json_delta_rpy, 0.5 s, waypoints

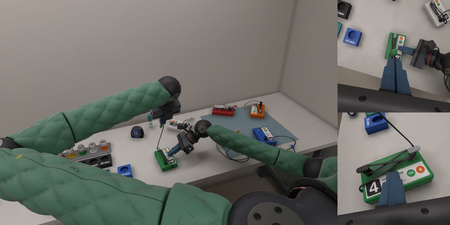R 790 231 43, 7 82 -57, 100 -9 0, 0. L 716 263 298, 44 7 -90, 10 -99 -3, 1. Camera -66 406 845, 82 -18 -54, -26 -96 -8

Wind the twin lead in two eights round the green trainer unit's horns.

{"right": {"position": {"x": -0.5, "y": 0.2, "z": -8.4}, "rotation": {"roll": -1.0, "pitch": 0.4, "yaw": 0.0}}, "left": {"position": {"x": -67.7, "y": -74.2, "z": -77.6}, "rotation": {"roll": -1.0, "pitch": 0.6, "yaw": 0.6}, "grip": 0.00}}
